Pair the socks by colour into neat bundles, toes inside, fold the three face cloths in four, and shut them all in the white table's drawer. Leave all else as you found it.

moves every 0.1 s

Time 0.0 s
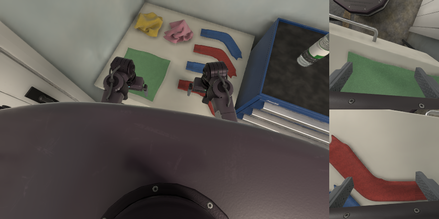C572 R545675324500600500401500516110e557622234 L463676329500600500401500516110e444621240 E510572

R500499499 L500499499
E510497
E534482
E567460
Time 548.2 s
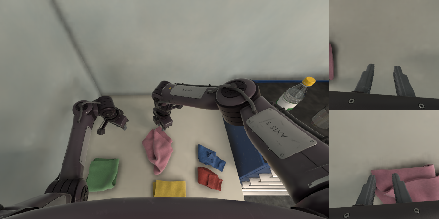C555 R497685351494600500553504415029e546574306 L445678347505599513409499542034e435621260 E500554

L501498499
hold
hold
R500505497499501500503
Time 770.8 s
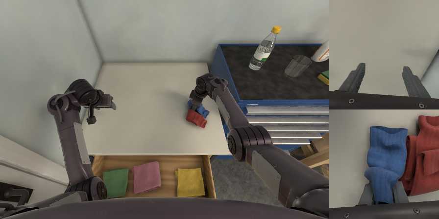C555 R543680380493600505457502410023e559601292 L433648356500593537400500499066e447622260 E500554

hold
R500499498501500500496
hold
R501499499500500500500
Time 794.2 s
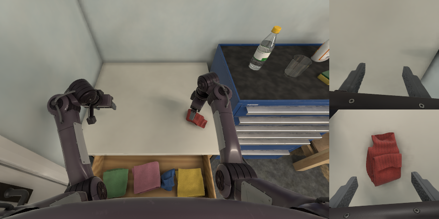C555 R540663362495600505447501415095e551617271 L433648356500593537400500499066e447622260 E500554

hold
hold
R502508500501500500503
R502515500501500500507
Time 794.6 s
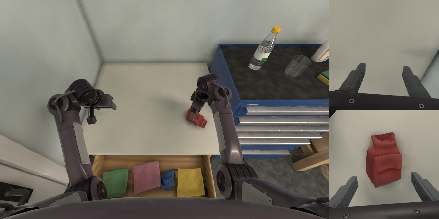C555 R541666363495600506447502415095e551618271 L433648357500593537400500499066e447622260 E500554

R502516499
R501514499
R500512499
R500511499
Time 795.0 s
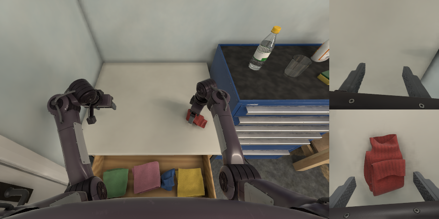C555 R541672363495600506447502415102e553618271 L433648357500593537400500499066e447622260 E500554

R501511499
R501511499
R500509499
R500508499
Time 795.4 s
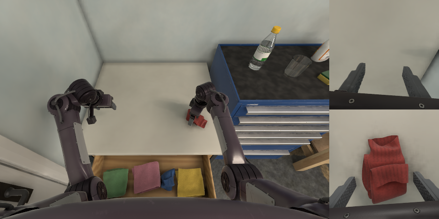C555 R541677363495600506447502415102e555618271 L433648357500593537400500499066e447622260 E500554

R500507499
R500506499
hold
hold
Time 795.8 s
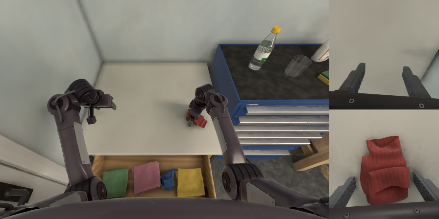C555 R541679363495600506447502415102e555618271 L433648357500593537400500499066e447622260 E500554

R500499499
hold
R500500499500500500496
R500501499
R501501499
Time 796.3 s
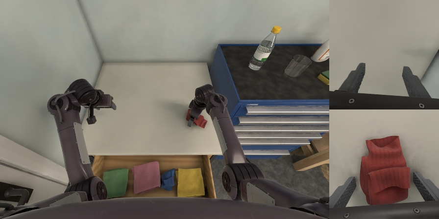C555 R541680363495600506447502415102e555618271 L433648357500593537400500499066e447622260 E500554

R501501499
hold
R500499499500500500496
hold
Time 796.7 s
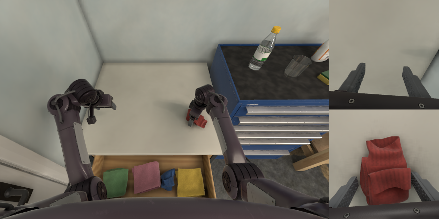C555 R541680363495600506447502415094e556618271 L433648357500593537400500499066e447622260 E500554

R500499499500500500496
hold
R500500499500500500496
hold
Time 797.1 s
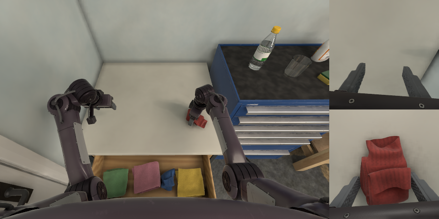C555 R541680363495600505447502415086e556618271 L433648357500593537400500499066e447622260 E500554

R500499499500500500496
hold
R501499499500500500496
hold
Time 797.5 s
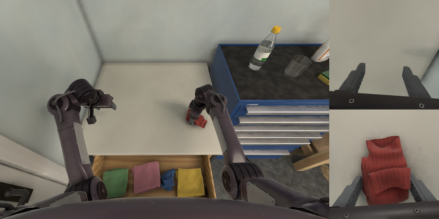C555 R541680363495600505447502415078e556618271 L433648357500593537400500499066e447622260 E500554

R500499499500500500497
hold
hold
R500499499501500500496
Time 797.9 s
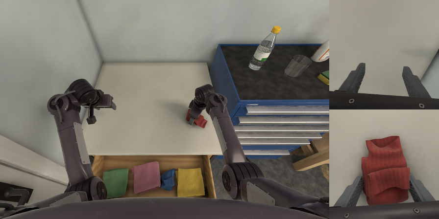C555 R541680363495600505447502415071e556618271 L433648357500593537400500499066e447622260 E500554

hold
R501500498500500500496
hold
R501499499500500500496
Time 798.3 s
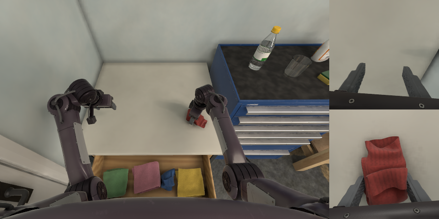C555 R541680363495600506447502415063e556618271 L433648357500593537400500499066e447622260 E500554

hold
R500499499500500500496
hold
R500500499500500500497
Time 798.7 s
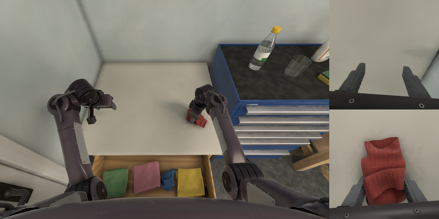C555 R541680363495600506447502415056e556618271 L433648357500593537400500499066e447622260 E500554

hold
hold
R500499499500500500496
hold
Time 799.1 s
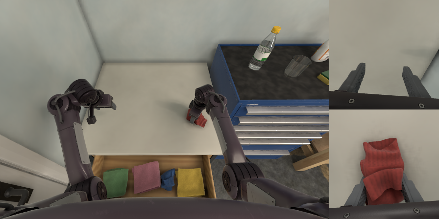C555 R541680363496600505447502415052e556618271 L433648357500593537400500499066e447622260 E500554

R500499499500500500496
hold
R500499498500500501496
hold
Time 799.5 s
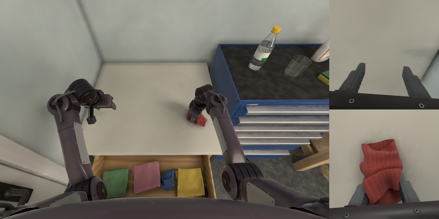C555 R541680363495600505447502415044e555618271 L433648357500593537400500499066e447622260 E500554

R501500499500500500496
hold
R500499499500500500497
hold
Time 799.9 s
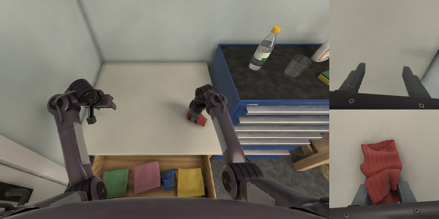C555 R541680363495600505447502415038e556618271 L433648357500593537400500499066e447622260 E500554

hold
R501500499500500500496
hold
R500499499500500500496
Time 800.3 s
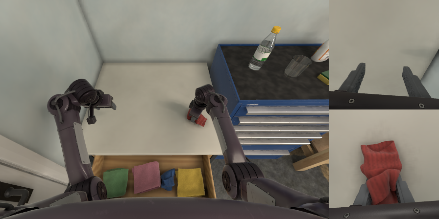C555 R541680363495600505447502415030e556618271 L433648357500593537400500499066e447622260 E500554

hold
R500499499501500500496
hold
R501500498500500500496
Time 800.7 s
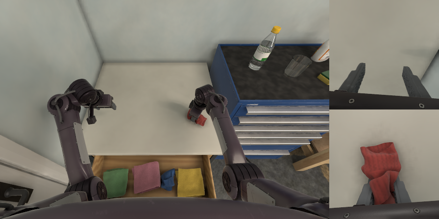C555 R541680363495600506447502415023e556618271 L433648357500593537400500499066e447622260 E500554

hold
hold
R500499499500500500496
hold
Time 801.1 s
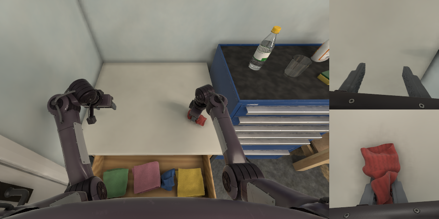C555 R541680363495600506447502415021e556618271 L433648357500593537400500499066e447622260 E500554

R500499499500500500496
hold
R500500499500500500496
hold
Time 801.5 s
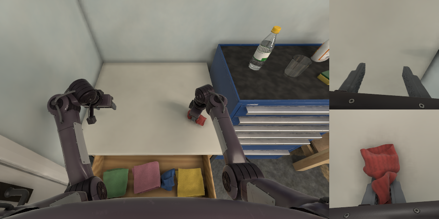C555 R541680363495600506447502415016e556618271 L433648357500593537400500499066e447622260 E500554

R500499499500500500496
hold
R500499499500500500496
hold
R501500499500500500506
hold
R500499499
hold
R500496499
R501493499
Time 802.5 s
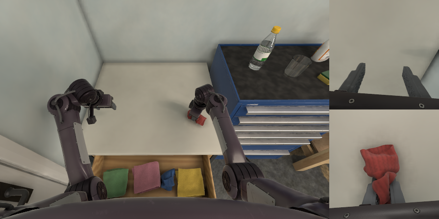C555 R541680363496600505447502415015e555618271 L433648357500593537400500499066e447622260 E500554

R500491499
R500490499
R500489498
R500488498
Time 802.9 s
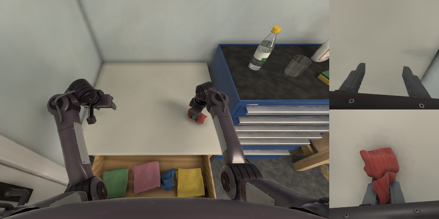C555 R541676363495600505447502415015e555618271 L433648357500593537400500499066e447622260 E500554

R500487498
R500487498
R499485497
R497483496
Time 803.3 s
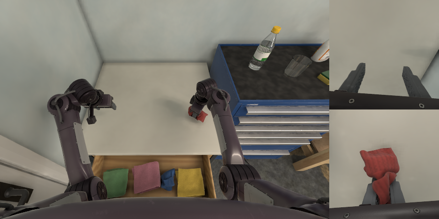C555 R541670362495600506447502415015e553618270 L433648357500593537400500499066e447622260 E500554

R496482495
R496483495
R498489496
R499496498
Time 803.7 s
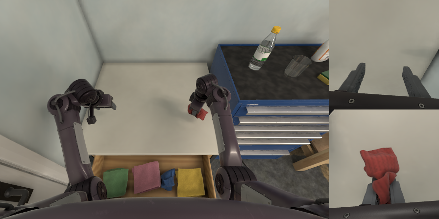C555 R539664361496600506447502415015e550618269 L433648357500593537400500499066e447622260 E500554

hold
hold
R494499487502501500500
R487499474504503500500
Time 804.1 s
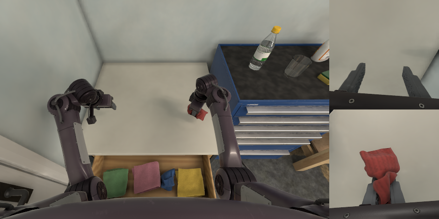C555 R538664358496600506446503416015e550619266 L433649356500593537400500499066e447622260 E500554

R484499468505503500500
R485499468505503500500
R485500470505503500500
R485500471504503500506
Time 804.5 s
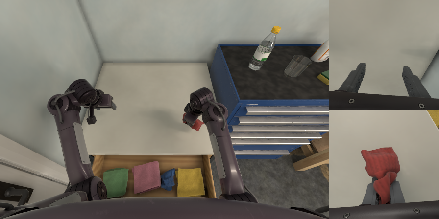C555 R531663345496599515442510419015e551625251 L433648357500593537400500499066e447622261 E500554

R485500470504503499500
R485500470505503499500
R486500470505503500500
R485500470504504500500
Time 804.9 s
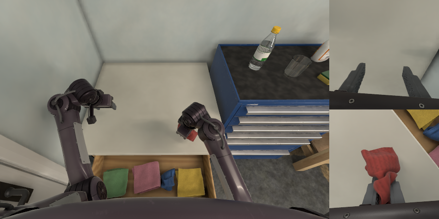C555 R524663332498598522439517423015e560626239 L433648357500593537400500499066e447622261 E500554

R484499470504503500500
R486499472504503500500
R492500482503502500506
R498500494
